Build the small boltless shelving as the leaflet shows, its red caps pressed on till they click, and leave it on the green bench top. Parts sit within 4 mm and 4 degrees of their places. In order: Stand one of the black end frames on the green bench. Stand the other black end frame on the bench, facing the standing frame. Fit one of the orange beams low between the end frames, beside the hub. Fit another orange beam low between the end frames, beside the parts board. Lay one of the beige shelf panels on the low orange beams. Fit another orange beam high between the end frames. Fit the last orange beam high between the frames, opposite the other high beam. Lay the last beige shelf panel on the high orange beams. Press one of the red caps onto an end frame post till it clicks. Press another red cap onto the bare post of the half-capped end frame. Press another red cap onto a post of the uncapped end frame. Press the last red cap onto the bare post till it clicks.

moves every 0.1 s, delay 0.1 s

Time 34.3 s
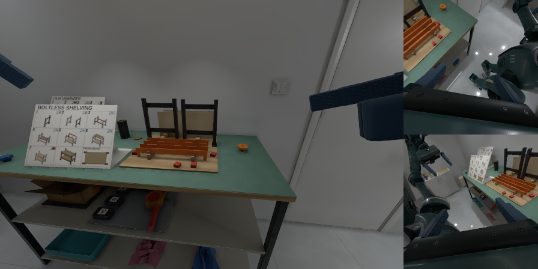C523 R528505281415533540545507589110e615549275 L443501288558578524535503406110e377512234 E512523

hold
R500498500 L500498500
R500494500e500494500 L500494500e500494500
R500489500e500489500 L500489500e500489500
R500484500e500484500 L500484500e500483500
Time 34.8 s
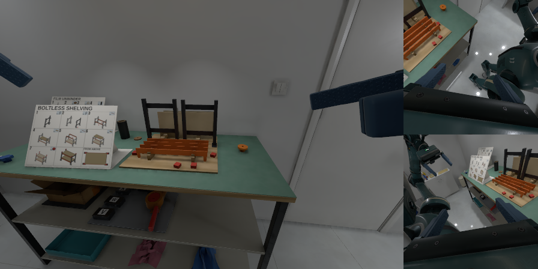C523 R528505281415533540545507589110e615550275 L443501288558578524535503406110e377513234 E512523

R500479500e500479500 L500479500e501479500
R500474500e499474501 L500473500e502474499
R500474500e499474501 L500474500e502475500
R500477500e500477500 L500478500e501478500
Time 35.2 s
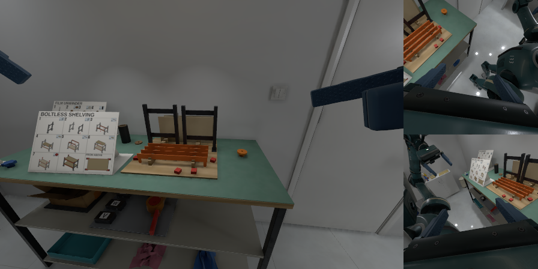C523 R528503281415533540545507589110e614549275 L443499288558578524535503406110e378512234 E512523

R500481500e500481500 L500481500e499481500
R500479500e500479500 L500479500e500479500
R500479500e500479500 L500479500e500479500
R500480500e500480500 L500480500e499480500
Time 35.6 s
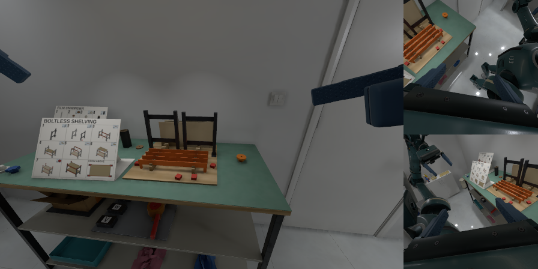C523 R528503281415533540545507589110e614549275 L443499288558578524535503406110e378512234 E512523

R500479500e500479500 L500478500e500478500
R500479500e500479500 L500479500e500479500
R500479500e500479500 L500479500e500479500
R500479500e500479500 L500479500e499480500
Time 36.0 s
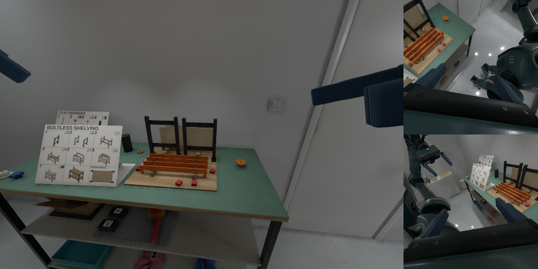C523 R528503281415533540545507589110e614549275 L443499288558578524535503406110e378512234 E512523

R500479500e500479500 L500479500e499479500
R500478500e500478500 L500478500e500478500
R500478500e500478500 L500478500e500478500
R500478500e500478500 L500478500e500478500
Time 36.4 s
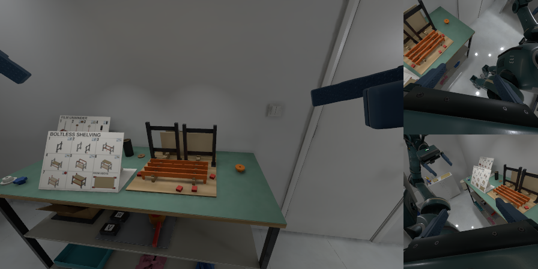C523 R528503281415533540545507589110e614549275 L443499288558578524535503406110e378512234 E512523

R500478500e500478500 L500479500e500479500
R500480500e501480499 L500481500e499480500
R500485500e501484498 L500485500e497484501
R500491500e501491499 L500490500e497489501
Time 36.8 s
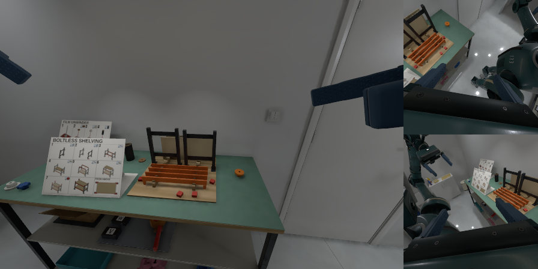C523 R528504281415533540545507589110e614549275 L443500288558578524535503406110e378512234 E512523

hold
hold
R500499500
hold
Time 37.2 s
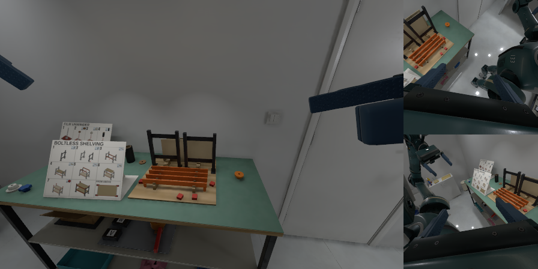C523 R528506281415533540545507589110e615550275 L443501288558578524535503406110e377513234 E512523

hold
L493510506500498500460
L485521512501495499460
L478531519501491498460
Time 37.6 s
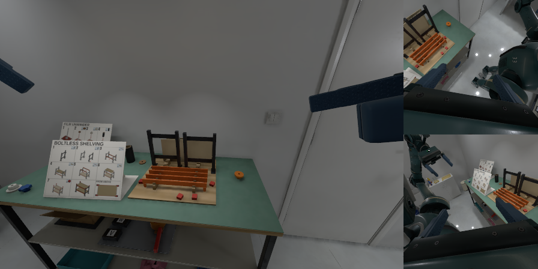C523 R528505281415533540545507589110e614550275 L441504290558578525537503407104e376514235 E512523

L475535523502487497461
L477536527502485497500e489541503
L481536529503483497500e496528486
L485534530503482498500e500514473
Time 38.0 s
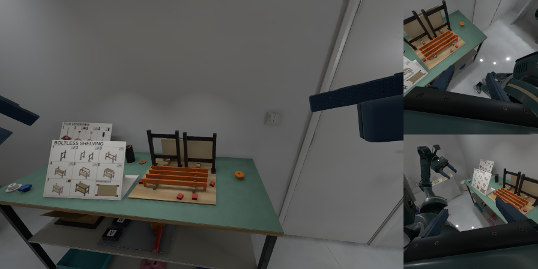C523 R528505281415533540545507589110e615549275 L431518300556574538554503416068e370531238 E512523

L489532531503481497500e503505474
L495529535502481497500
L503525538503482497500
L514519541503482497500
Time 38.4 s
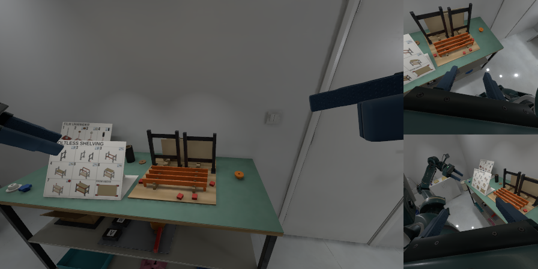C523 R528505281415533540545507589110e615549275 L428531314547570555574503433060e371535230 E512523

L522513541503482496500
L523507536503485497500
L521501530502489498500
L519498526502491498500e500515556
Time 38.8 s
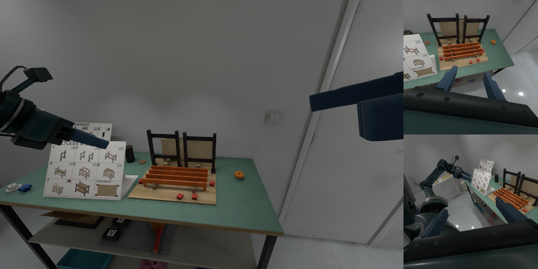C523 R528505281415533540545507589110e615549275 L435536330536566566587502452060e370531240 E512523

L513495520502493498500e502516547
L507491513501495498500
L504488507
L504490503
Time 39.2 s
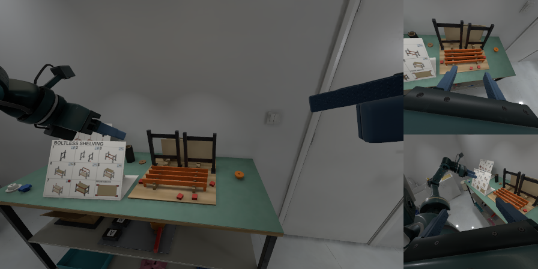C523 R528505281415533540545507589110e615550275 L440534337531564570591500459060e371534256 E512523

L502495502
hold
hold
hold
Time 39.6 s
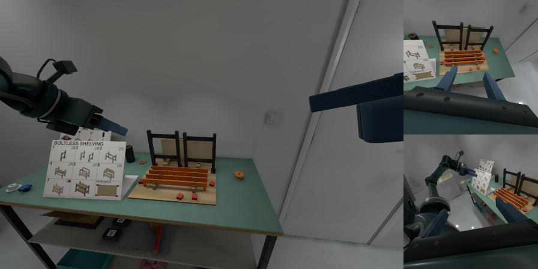C523 R528505281415533540545507589110e615550275 L441532338531564570591500459060e372528255 E512523

B505502505
B515506516
B528512529
B539517541
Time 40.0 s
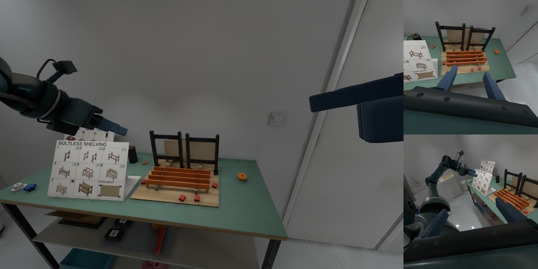C522 R528505281415533540545507589110e615550273 L441532338531564570591500459060e372528256 E512523

B548521551
B554524559
B558527563
B559527563
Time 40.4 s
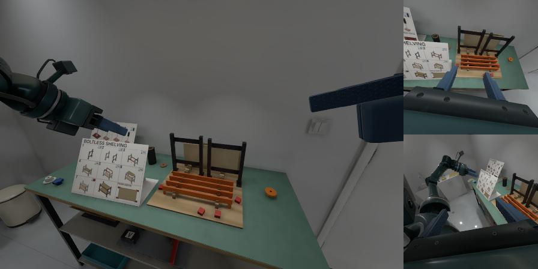C523 R528505281415533540545507589110e616550269 L441532338531564570591500459060e372528255 E512523

B556526560
B550523554
B543519546
B533514536
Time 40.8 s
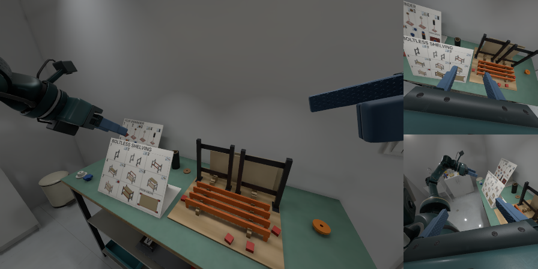C523 R528505281415533540545507589110e616550270 L441532338531564570591500459060e372528254 E512523

B521509523
B508504510
hold
hold
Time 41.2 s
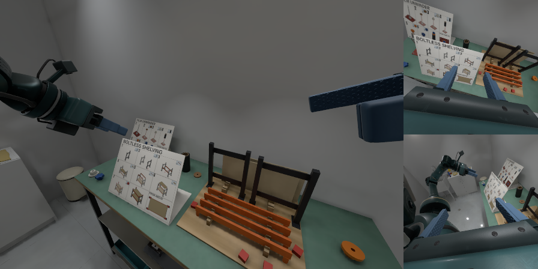C523 R528505281415533540545507589110e615550274 L441533338531564570591500459060e372528255 E512523

hold
hold
hold
hold
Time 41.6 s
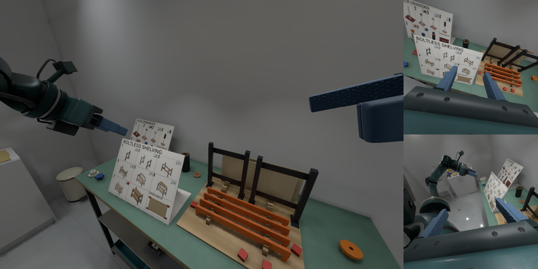C523 R528505281415533540545507589110e615550275 L441532338531564570591500459060e371528255 E512523

hold
hold
R506508511499500498460
R514518522499500496460
R521527532498500493460
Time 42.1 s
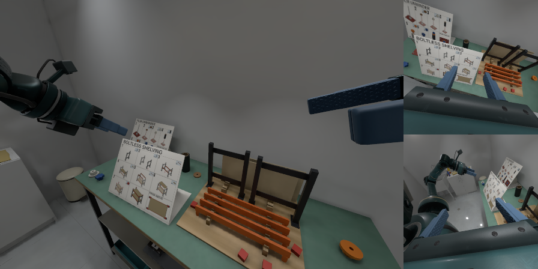C523 R530507284415535540545507589105e615551275 L441532338531564570591500459060e372528255 E512523

R524531537497500491460
R525533540496500490460
R526534540496501489460
R526534540496501487460
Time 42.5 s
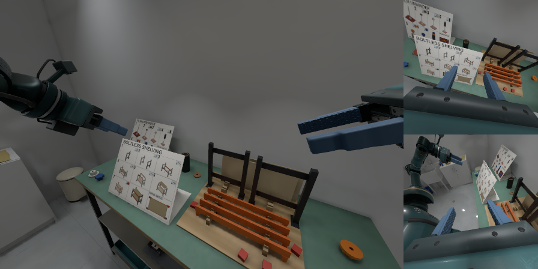C523 R540520300420547538545505589069e617561271 L441532338531564570591500459060e371528255 E512523

R526533540496500487462
R526533540496500487500
R527534539496501488500
R527533539496501488500e503495498
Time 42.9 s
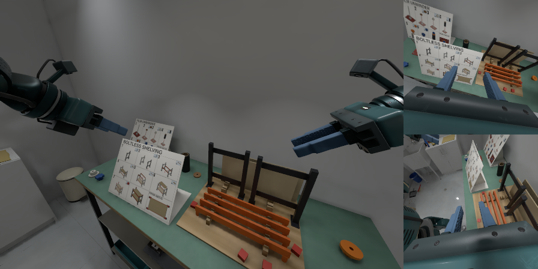C523 R551534317431563535546502589033e617564269 L441532338531564570591500459060e371528255 E512523

R527532539496501489500e502493500
R527532539497501491500
R526532539498501494500
R526531539
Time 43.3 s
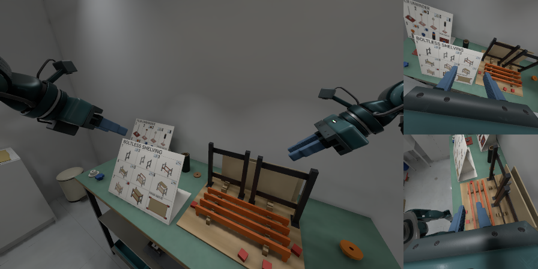C523 R562548333441574531547500588026e617562270 L441532338531564570591500459060e371528255 E512523

R527531539
R528532538
R528532537
R528531534
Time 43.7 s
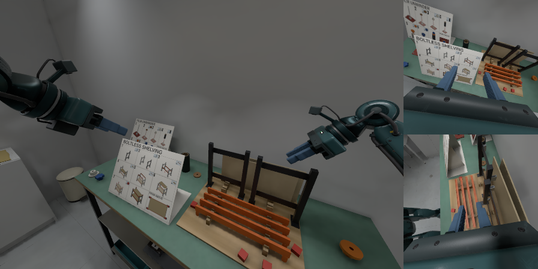C523 R573561349442575531547500588026e615564272 L441532338531564570591500459060e371528255 E512523

R527529530501501499500
R518524523
R507517515
R500508508
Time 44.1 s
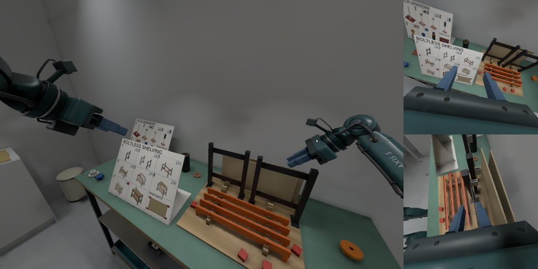C523 R582573361442575531547500588026e611564275 L441532338531564570591500459060e371528255 E512523

R499502503
hold
hold
hold
R495504504
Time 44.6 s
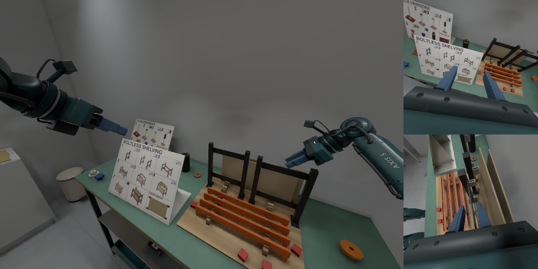C523 R582574362442575532547499588026e610565276 L441532338531564570591500459060e371528255 E512523

R489509507
R486514508
R486516508
R487517507
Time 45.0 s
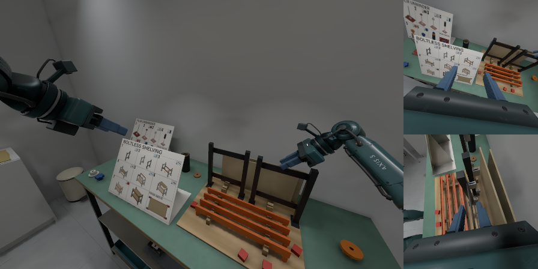C523 R578578364442575532547499588026e609566277 L441532338531564570591500459060e371528255 E512523

R489515506
R491512504
R494508503
R497504502
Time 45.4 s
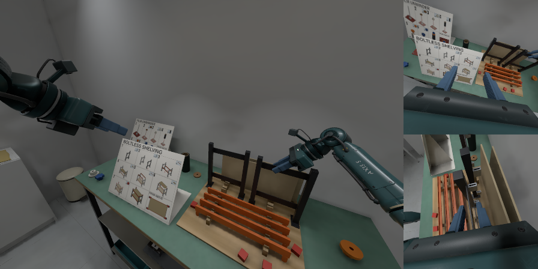C523 R573584367442575532547499588026e606569278 L441532338531564570591500459060e371528255 E512523

R499501501
hold
R500500500500500500474
hold
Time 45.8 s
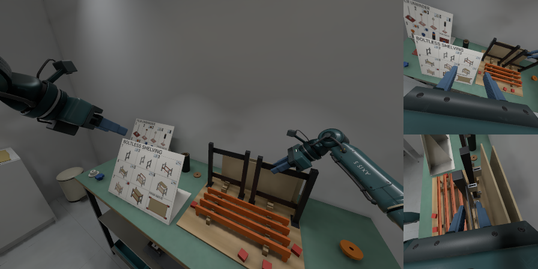C523 R573585367442575532548499588026e606569279 L441532338531564570591500459060e371528255 E512523

hold
hold
hold
hold
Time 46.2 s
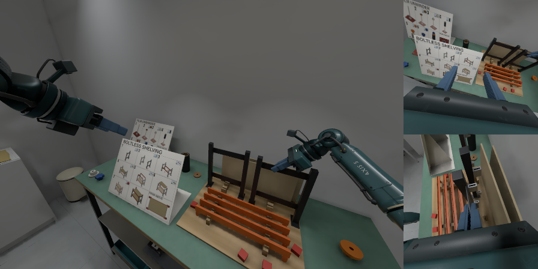C523 R573585367442575532548499588003e606569279 L441532338531564570591500459060e371528255 E512523

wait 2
R500484500
R500466501
R500448501
R501441499501501500500
R503438499501507500500
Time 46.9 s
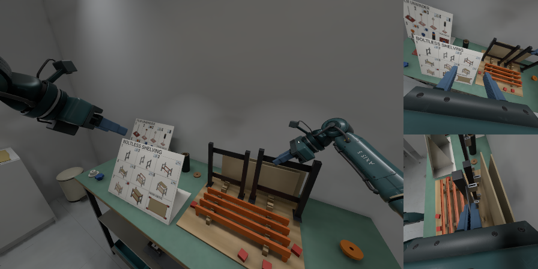C523 R573573367442575531548500588003e605563281 L441532338531564570591500459060e371528255 E512523

R506440498500513500500e501474503
R512443493500516499500
R517446488501517499500
R525454482501519500500
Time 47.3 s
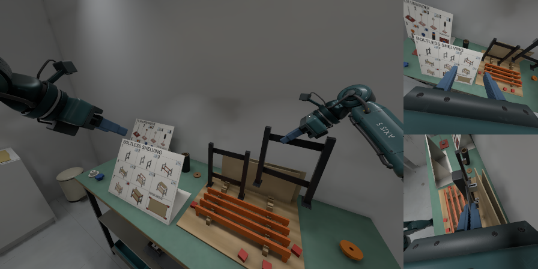C523 R575549366448576540561500579003e606552282 L441533338531564570591500459060e371528255 E512523

R530462477500519500500
R534472474500519500500
R536480472500519500500
R536490471500519500500
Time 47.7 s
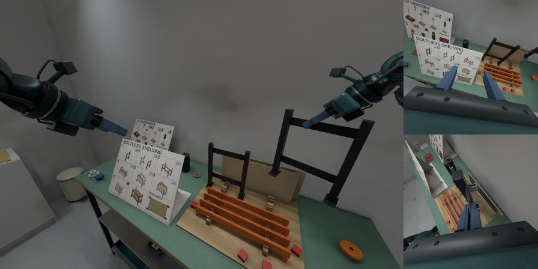C523 R587533357462575553581499559003e614546275 L441533338531564570591500459060e371529255 E512523

R536495471500519500500
R535499472500519500500
R535501472499519500500
R534502473499520499500e514507474
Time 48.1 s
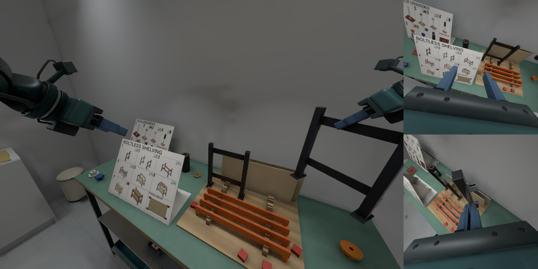C523 R603531345478575563594499534003e623548263 L441533338531564570591500459060e371529255 E512523

R533503473499520499500
R532504473499519500500
R533504473499519500500
R533503473500519500500
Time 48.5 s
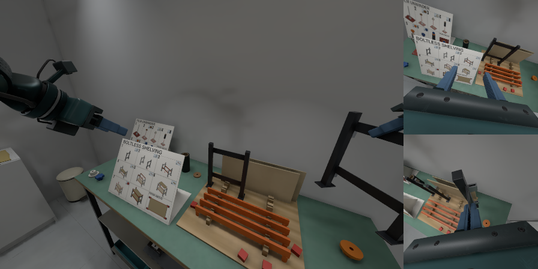C523 R617533334497575566600499505003e629550252 L441532338531564570591500459060e371528255 E512523

R532503473500519500500
R531503472499520500500
R531503472499520500500
R531503472499519500500
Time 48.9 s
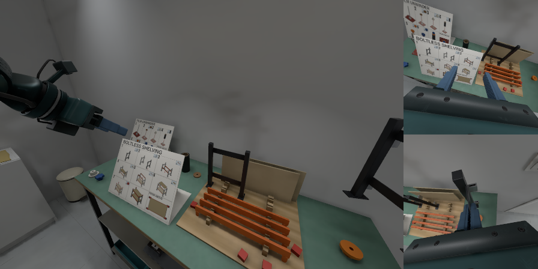C523 R631535324516575564597500477003e633551240 L441532338531564570591500459060e371528255 E512523

R531503472499519500500
R531503472499520500500
R530503472500520500500
R530503471500519500500
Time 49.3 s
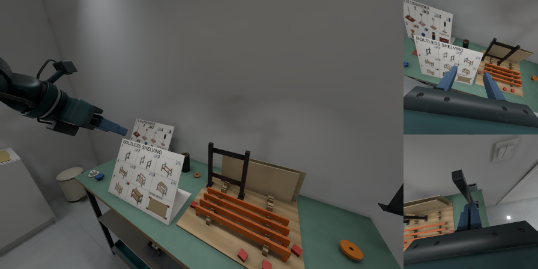C523 R645537312534575557586499450003e635549229 L441532338531564570591500459060e371528255 E512523

R531502471499519500500
R531503470499520500500
R531504470499520500500
R531503469500520500500
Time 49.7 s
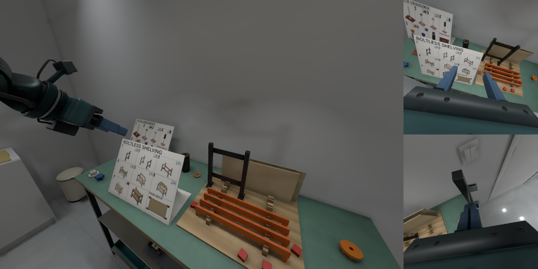C523 R658539301548575545569499427003e636547219 L441532338531564570591500459060e371528255 E512523

R531503469500519500500
R531503469499519500500
R532503468499520500500
R532504467500520500500
